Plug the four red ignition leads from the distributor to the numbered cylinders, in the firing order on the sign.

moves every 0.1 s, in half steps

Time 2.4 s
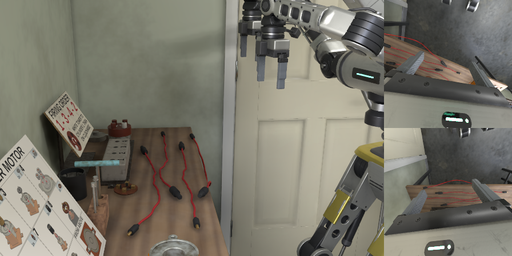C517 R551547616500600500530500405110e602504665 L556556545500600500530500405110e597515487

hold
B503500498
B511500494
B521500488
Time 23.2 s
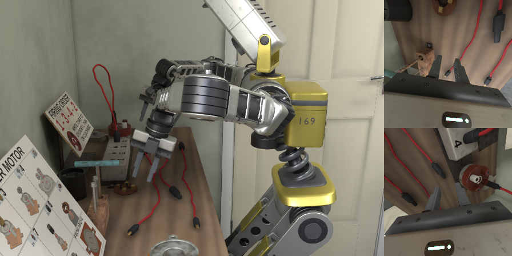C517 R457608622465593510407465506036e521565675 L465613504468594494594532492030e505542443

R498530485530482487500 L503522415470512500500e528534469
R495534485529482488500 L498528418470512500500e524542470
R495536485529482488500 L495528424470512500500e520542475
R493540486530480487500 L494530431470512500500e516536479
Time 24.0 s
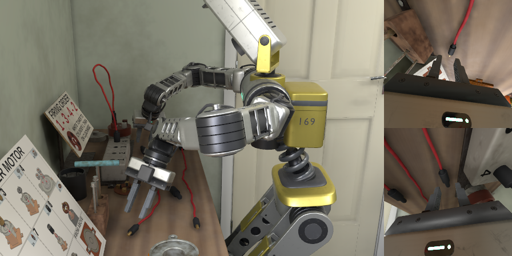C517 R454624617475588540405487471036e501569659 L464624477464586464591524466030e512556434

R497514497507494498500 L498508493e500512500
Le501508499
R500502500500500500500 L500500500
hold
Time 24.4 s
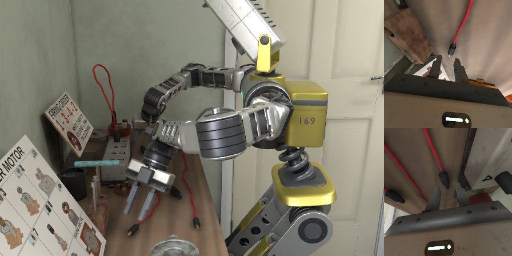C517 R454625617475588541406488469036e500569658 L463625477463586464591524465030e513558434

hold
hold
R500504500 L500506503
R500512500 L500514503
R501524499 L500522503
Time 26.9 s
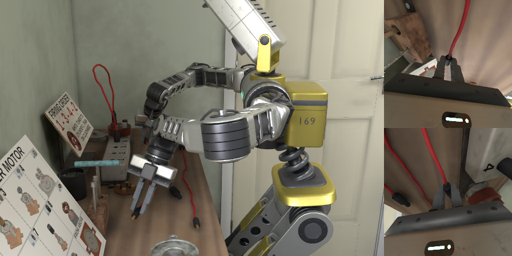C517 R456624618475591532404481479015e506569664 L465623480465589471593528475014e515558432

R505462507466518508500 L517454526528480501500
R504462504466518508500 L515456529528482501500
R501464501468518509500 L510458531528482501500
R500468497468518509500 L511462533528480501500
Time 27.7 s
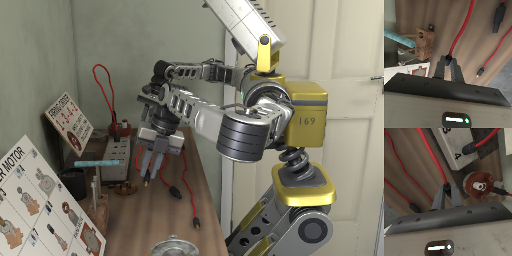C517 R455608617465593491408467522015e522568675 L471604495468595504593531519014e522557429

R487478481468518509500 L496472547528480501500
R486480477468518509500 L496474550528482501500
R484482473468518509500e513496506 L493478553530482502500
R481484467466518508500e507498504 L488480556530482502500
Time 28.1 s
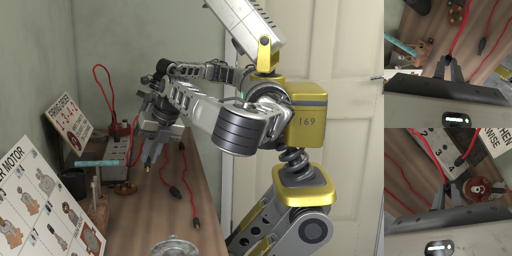C517 R452604612456586474415469542015e526568677 L470598506465592519589525539014e520554431

R477484466466518508500e504508501 L487482558528482501500e478486513
R476486463468518509500 L485484562528482501500
R476490458468518509500 L483486565530482502500
R474494453468518509500 L480490568530480502500
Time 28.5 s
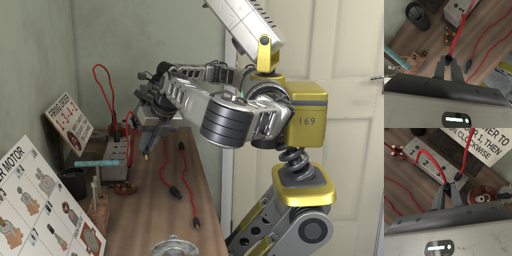C517 R447601604446575461424477560015e526570677 L467595520461586534582516555014e514551434

R473494452468516509500 L477490571530480502500
R470496455468516509500 L479492572528482501500
R469500459471516509500 L481494566526484501500
R468504469475514507500 L485496551520488502500e469492526
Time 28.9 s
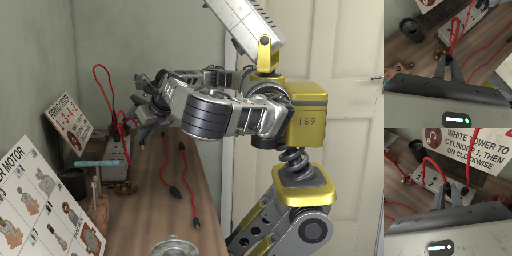C517 R441600594437561452433488573015e522575675 L462593535455577545573503568014e505550440

R468506479476514506500 L491498532513492501500
R467506486479512506500 L495500514
R470508489482510505500
R477508493485508505500
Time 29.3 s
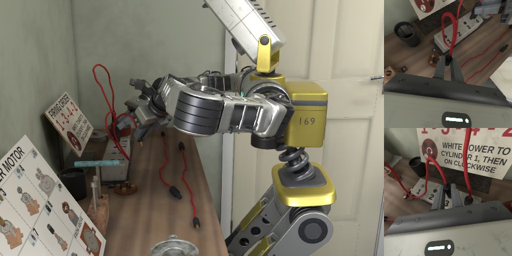C517 R434602590430550450440498580015e520580672 L461593539453575547571499571014e502549443

R487506494490506505500
R493502496
hold
R499500501
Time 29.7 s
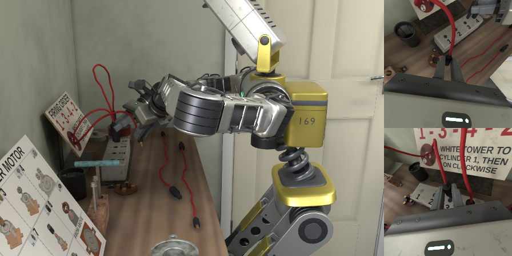C517 R432603590427547449443500582019e519582671 L461593539453575547571499571014e502549443

hold
hold
hold
hold
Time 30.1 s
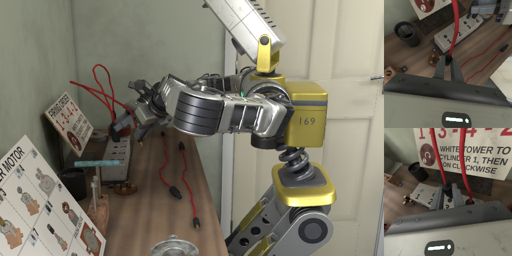C517 R431603590428547449443500582020e519582671 L461593539453575547571500571014e502549443

hold
hold
hold
hold
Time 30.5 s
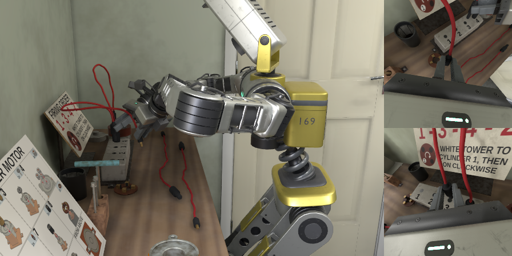C517 R432603590428547449443500582021e519582671 L461593539453575547571500571014e502549443

hold
hold
hold
hold
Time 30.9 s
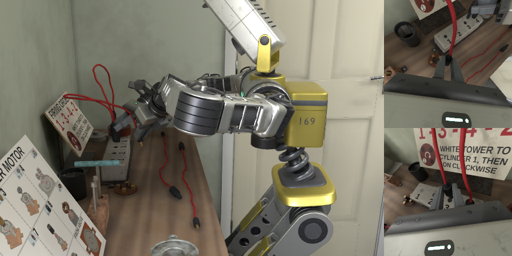C517 R432603590428547449443500582021e519582671 L461593539453575547571500571014e502549443

hold
hold
hold
hold
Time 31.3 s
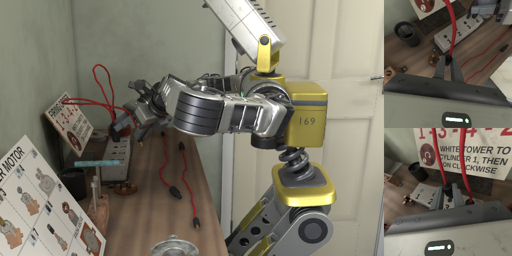C517 R432603590428547449443500582021e519582671 L461593539453575547571500571014e502549443

hold
hold
hold
R501502499
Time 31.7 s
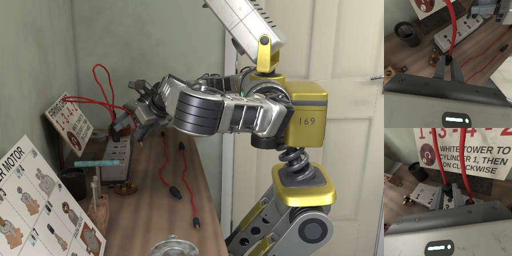C517 R432603590428547449443500582021e519582671 L461593539453575547571500571014e502549443

R503506497
R505510494499500499500
R505512494
R505516494
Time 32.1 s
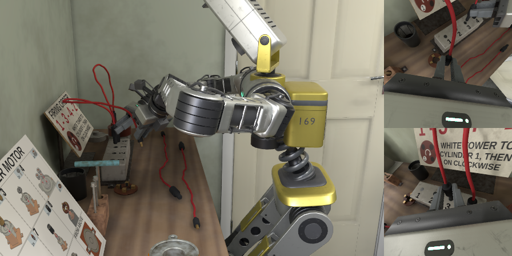C517 R432605589428547449443501582021e519584671 L461593539453575547571500571014e502549443

R504518496
R500518497501500499500
R499522499
R500526500e500506497
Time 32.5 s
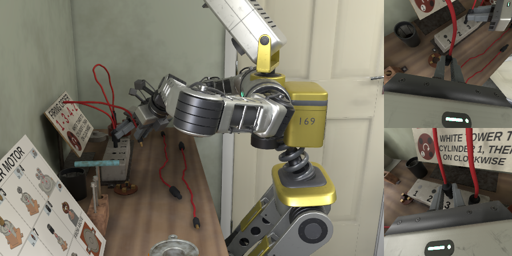C517 R433610588428548449443500582021e519586671 L461593539453575547571500571014e502549443

R500532500501500499500e501506499
R500536500e500508497
R499544499
R499548499502500494500
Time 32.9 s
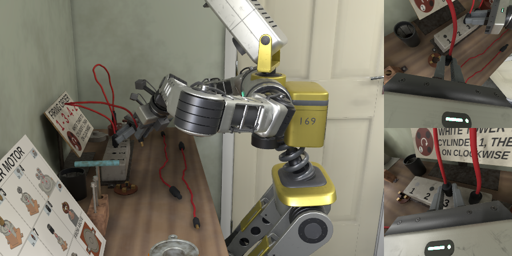C517 R433614588427546449443500582021e520587670 L461593539453575547571500571014e502549443

R497556500 L497500500
R496548499
R496552499505502491500
R494554498 L494504500500500500500
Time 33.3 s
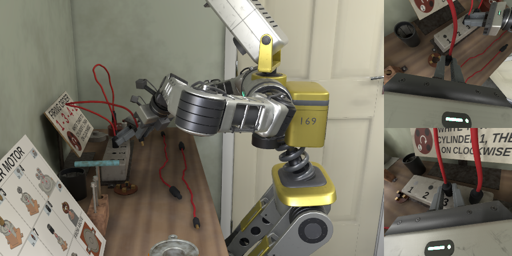C517 R433615588427545449442499582021e520588670 L462593539453574547571500571014e502549443

R494552498
R496544499
R497532497504502490500
R499520499502500491500
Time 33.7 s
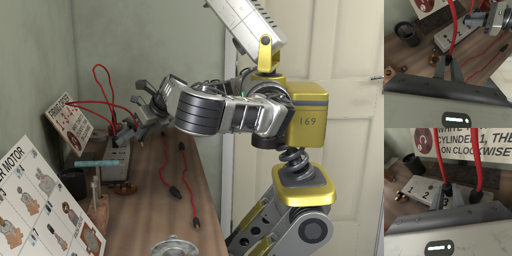C517 R433615588427545449443499582021e520589670 L461593539453574547571500571014e502549443

R500506500501500493500
R501500499
R503496500
R503494500500500497500 L500498500
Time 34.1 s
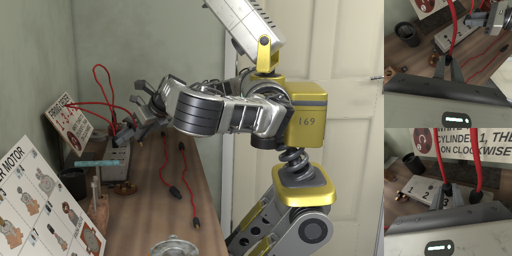C517 R432615588428547449443500582021e520588670 L461593539453575547571500571014e502549443

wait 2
R503494500
R503494500500500500500
hold
R503500500
R500514500501500499500
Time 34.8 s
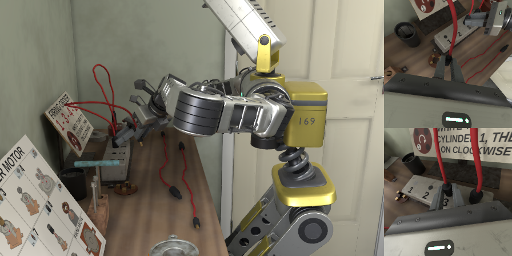C517 R432615588428547449443500582021e520588670 L461593539453574547571500571014e502549443

R499520499501500496500
R500512500501500496500
R500504500500500497515
hold
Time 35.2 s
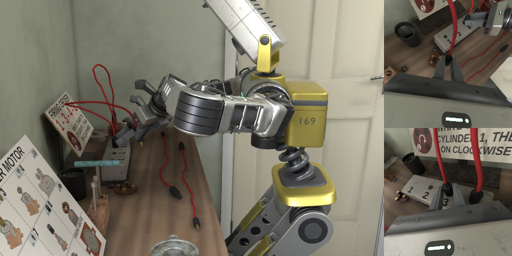C517 R433615588428547449443501582036e520589670 L461593539453575547571500571014e502549443

R500498500
hold
R503496503 L500500506
R506494505 L498500517501500501500
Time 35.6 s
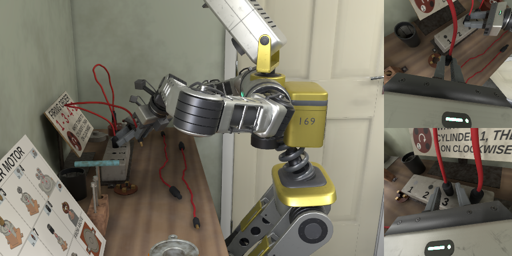C517 R433615588428547449443501582036e520588670 L461593540453574547571500571014e502549443

R515488510 L497500537503502503500
R525480520 L494500564506504505500
R537474527501500499500e534466528 L491500586507504507500e443490567
R550472534504498496500 L490500598509506508500e440492580
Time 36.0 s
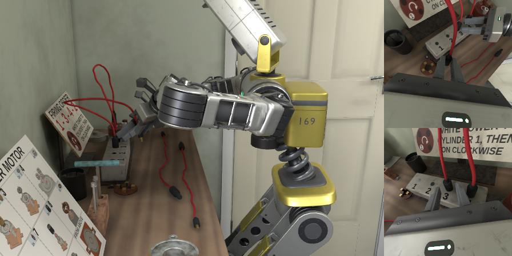C517 R438611592428548450443500582036e525584674 L460593553452571551572499569014e492548453

R562476539507494493500 L489500603509506508500e443500583
R572484545511490488500 L486500603509506508500e449506588
R578490550515488484500 L484500603509506508500e456510586
R580494555516486482500 L481500603509506508500e463512587
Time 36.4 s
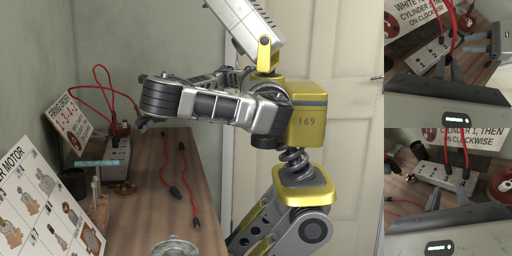C517 R453607602435557450438499579036e539574681 L457593575450565557575499566014e481548472

R579504559517484481500 L477498602509504508500e469516587
R575514563519484479500 L471498600509504508500e475520585
R565522563521482479500 L465498597509506508500e482520580
R552530559520482478500 L458500593509506508500e489516576
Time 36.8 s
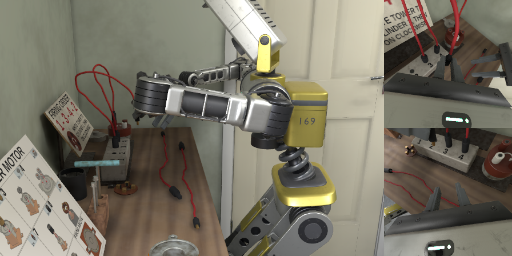C517 R470609615451573452429499571036e555567684 L451593598449558563578499563014e476552491

R534532552517486481500 L450500589507504507500
R521526537512490487500 L444500584507504507500
R510516522507494493500 L439500575507504507500
L439502560507504507500
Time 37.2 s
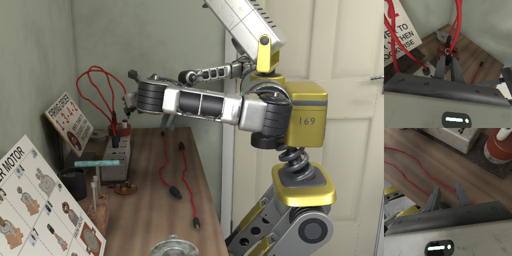C517 R475614623463581456424500565036e558566684 L440593616449553568580499560014e475556508

R500502503501500499500 L443502546506504505500
L452504530504504504500
L457506518504502504500e504508525
L461508514504502504500
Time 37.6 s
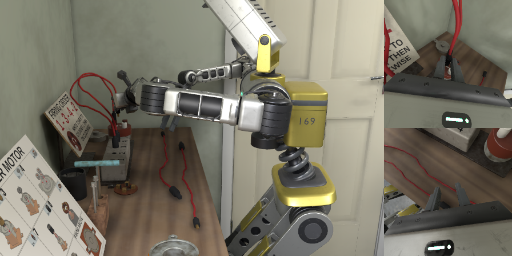C517 R475615624463582456424500565036e558566684 L429594624449548571581499558014e477559516

L470508513
L479506508501500501500
L489504504501500501500
L494504500
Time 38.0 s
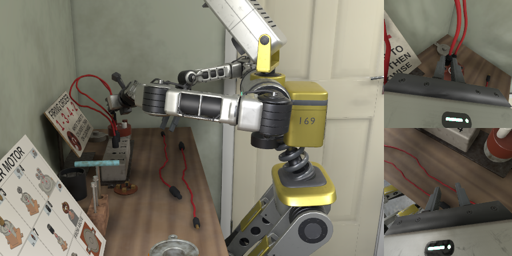C517 R475615624463582456424500565036e558566684 L425596627449546573582500558015e477561519

hold
hold
L500504500
L500506500
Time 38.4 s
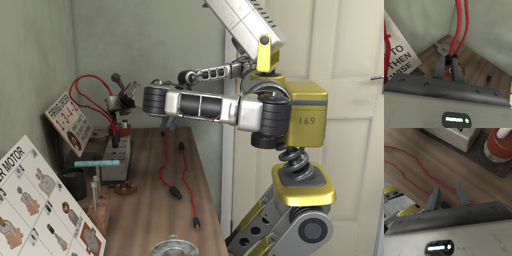C517 R475615624463582456424500565036e558566684 L424596627449546573582500558015e477561520

L501512501497500500500
L500516503
L500518503
L500518500499502499500
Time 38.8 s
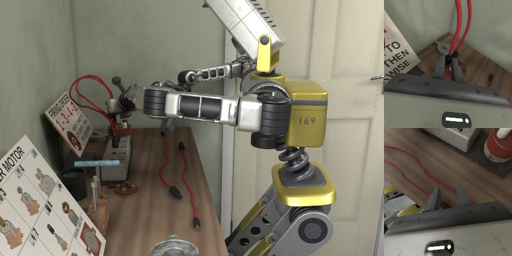C517 R475615624463582456424500565036e558566684 L425600627449547572582501557015e478563520

L500518500
L500520500
L500522500
L499530499
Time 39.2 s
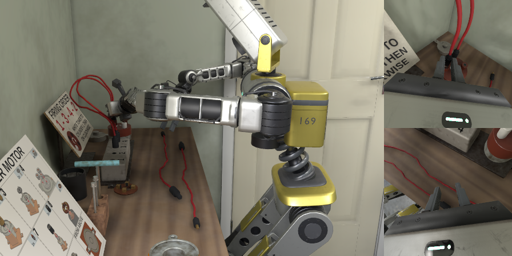C517 R475614623463582456424500565036e558565684 L425601627450546573582501557015e478565520

L497540500496498496500
L494540500
L494544498494498495500
L494550498
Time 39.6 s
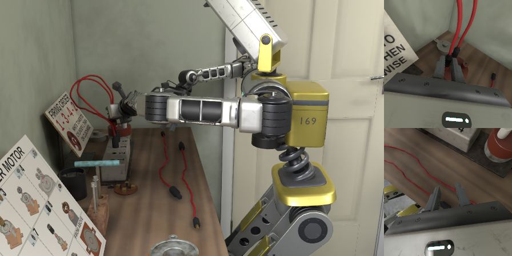C517 R476614623463582456424500565036e558565684 L425604627449546573582500557015e478567521

L494556498
L494558498
hold
L494552498
L496544496
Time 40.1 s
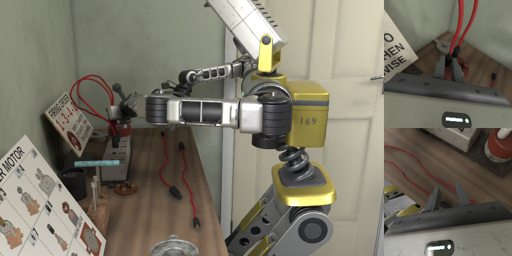C517 R476614623463582456424500565036e558566684 L425605628450545574583500556015e478568521

L496532496
L498520496494498495500
L498508496e500486500
L500502497497498497500
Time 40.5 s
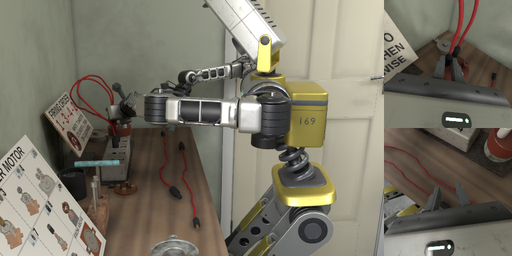C517 R475615624463582456424500565036e558566684 L425605628450546573583500557015e478567521

L500498497
L500496497
hold
hold
L500498497
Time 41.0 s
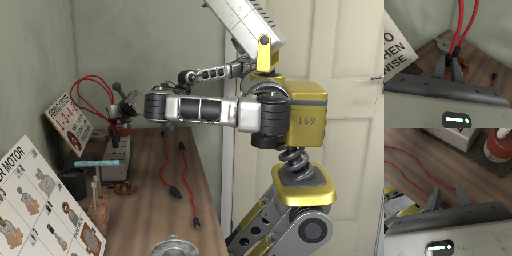C517 R475614624463582456424501565036e558566684 L425605627449547572582500557015e478566521

L500502497
L498510496499500499500
L498516496
L498526496497500497500
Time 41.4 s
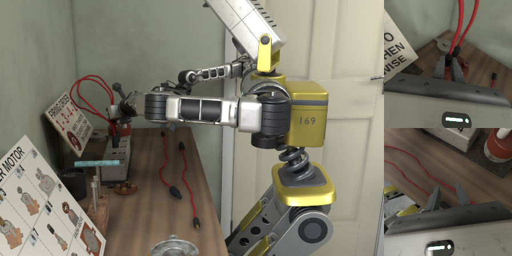C517 R475614623463582456424500565036e558565684 L425605627449547573582500557015e478566521

L498534496496500496500
L498542496
L497548495491498495500
L497548495
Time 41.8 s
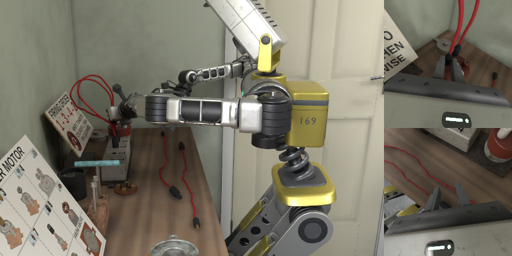C517 R476614623463582456424500565036e558565684 L425606627449546573583501556015e478568521

L496550496491498492500
hold
L497548497
L497538497
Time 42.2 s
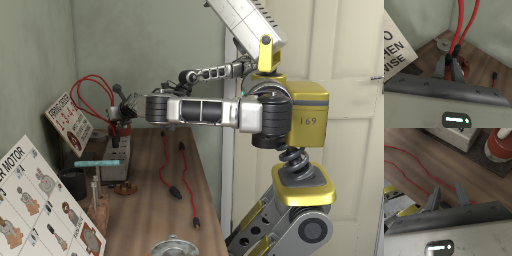C517 R476614623463582456424500565036e558565684 L425606627450546573583501556015e478568521

L498528496493498493500
L500514497496498496500
L501502496497498497500
L501494496
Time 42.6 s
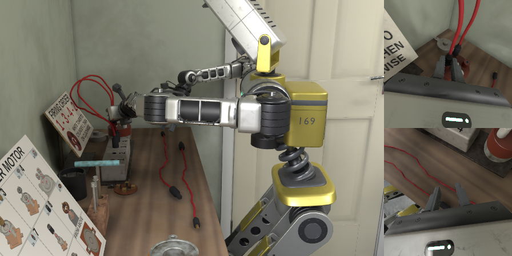C517 R475615624463582456424501565036e558566684 L425606627450547572582500557015e478567521

L503490497
L503488497
L503488497501500501500
hold
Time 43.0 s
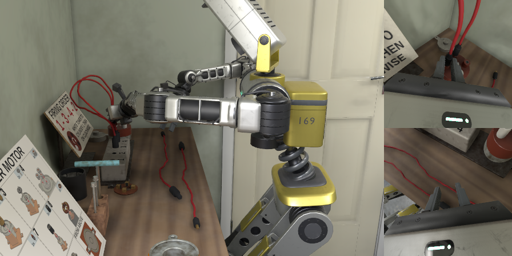C517 R475615624463582456424501565036e558566684 L425606627449548571582501557015e478567521

hold
L500506497
L497520500500500500500
L499514501
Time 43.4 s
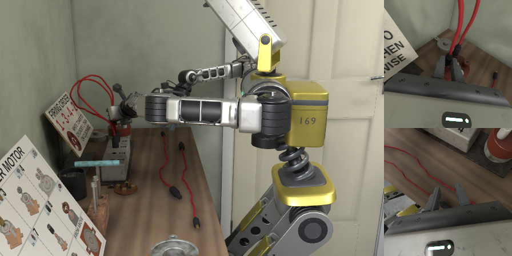C517 R475614623463582456424500565036e558565684 L425606627449547572582501557015e478567521

L500506500500500497514
L500504500
hold
hold
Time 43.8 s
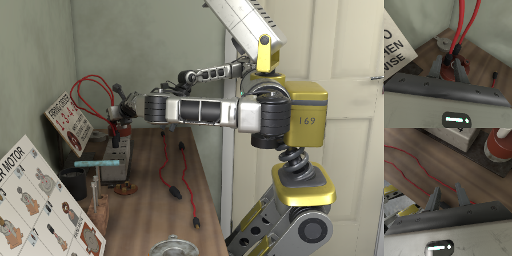C517 R475615624463582456424500565036e558566684 L425606627450548572582500557029e478567521

L500500500
L502494494
L509488487e493488481
L517480475e489484467
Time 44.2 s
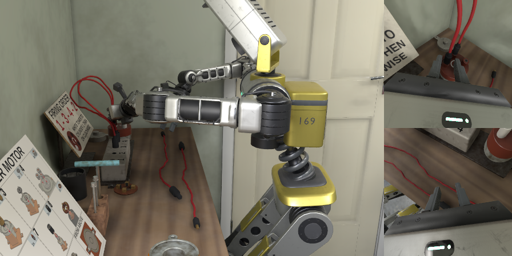C517 R475615624463582456424501565036e558566684 L426604625450548572582500557029e477566519

L526474464499500499500e489478455
L540472458493500496500e491464452
L551478457485502492500
L562484456479504487500
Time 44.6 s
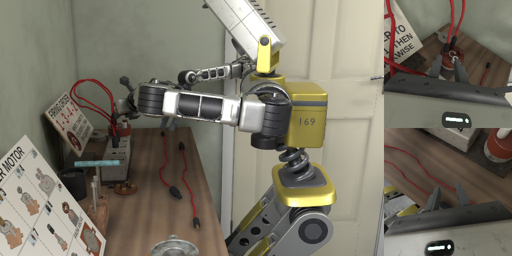C517 R475615623463582456424501565036e558566684 L434599617451553569582501557029e475559510

L571492453472504483506
R499502504504496498500 L575496446468504482500
R498502511510492498500 L573496439466504481500
R496502520517486496500 L569498431468504479500
